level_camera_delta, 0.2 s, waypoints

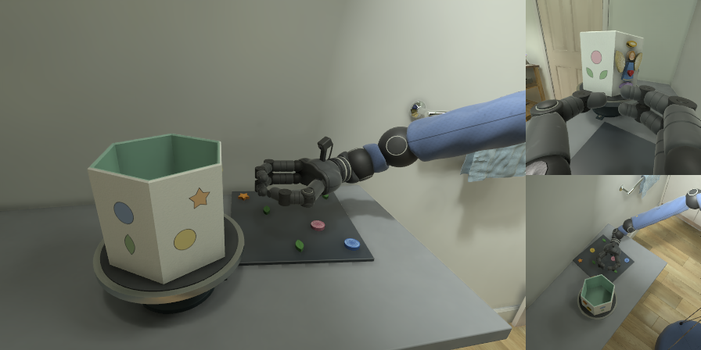R 10 271 525, -85 0 -52, -52 0 85, 18, tips 0 -21 159, 15 19 160, -15 19 160. Camera 408, 1 42 91, 100 -2 0

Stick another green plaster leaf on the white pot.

R502499500500499500499t500500500i500501500m500500500
